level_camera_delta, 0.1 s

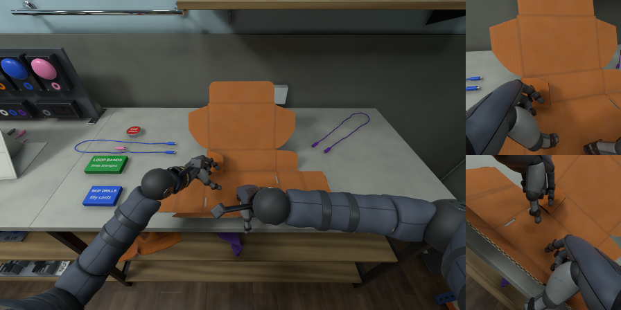R 29 548 304, -6 100 -3, -18 2 98, 65, tips 16 -7 123, 16 101 125, 6 44 74, -10 40 66, -21 39 60. L -51 515 413, 62 78 13, 10 8 -99, 40, tips 15 -9 125, 15 -85 125, 6 -44 74, -10 -40 66, -21 -39 60. Base. Head 10 45. Camera 564, 0 71 70, 100 0 0

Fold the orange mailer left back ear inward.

R502507498497500499486t499499500i501490502m500500500r500500500l500500500 L470488497491499492501t500500500i500500500m500500500r500500500l501500499 B500500500
